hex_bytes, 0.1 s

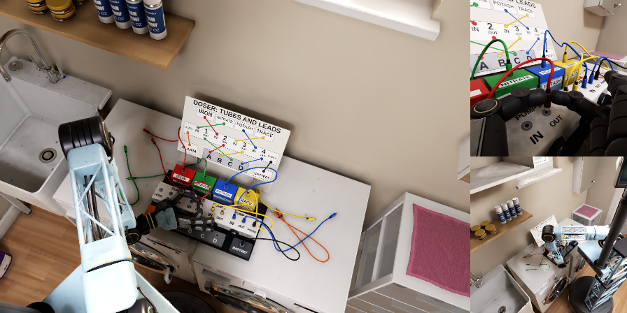R -74 1299 504, 91 4 42, 42 -1 -91, 4, tips 0 -15 158, 30 95 176, 0 12 161, -30 108 171. Base. Camera 1401, 4 88 48, 100 -5 0

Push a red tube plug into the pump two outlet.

7E180A800800800800FFF800800800800800800800800800800800800800800800
